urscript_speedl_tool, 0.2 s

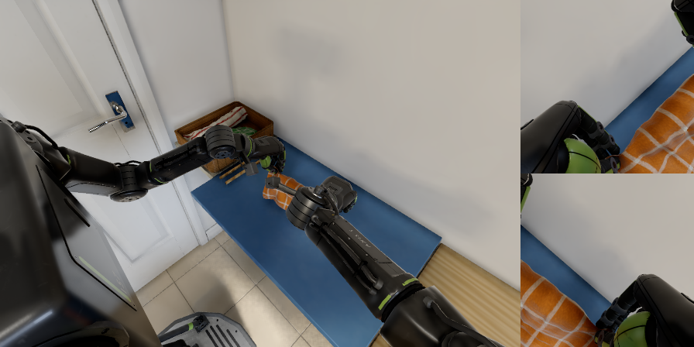R 155 538 402, 17 96 21, 61 -27 74, 0, tips 14 38 125, 19 51 126, 5 51 125, -13 47 122, -28 49 109. L 27 540 540, 23 96 14, -83 27 -49, 0, tips 15 -38 124, 21 -52 126, 4 -51 125, -13 -47 122, -28 -49 109. Base. Camera 669, -3 72 69, 100 4 0

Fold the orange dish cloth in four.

speedl(in_tool([0.090, 0.099, 0.022, -0.38, -0.01, 0.00]), a=5) # right
rq_move(255) # right
set_thumb([0.000, 0.000, 0.000]) # right
set_index([0.000, 0.000, 0.000]) # right
set_middle([0.000, 0.000, 0.000]) # right
set_ring([0.000, 0.000, 0.000]) # right
set_little([0.000, 0.000, 0.000]) # right
speedl(in_tool([-0.116, -0.063, 0.017, 0.41, -0.03, -0.04]), a=5) # left
rq_move(255) # left
set_thumb([0.000, 0.000, 0.000]) # left
set_index([0.000, 0.000, 0.000]) # left
set_middle([0.000, 0.000, 0.000]) # left
set_ring([0.000, 0.000, 0.000]) # left
set_little([0.000, 0.000, 0.000]) # left
set_base([0.000, 0.000, 0.00])
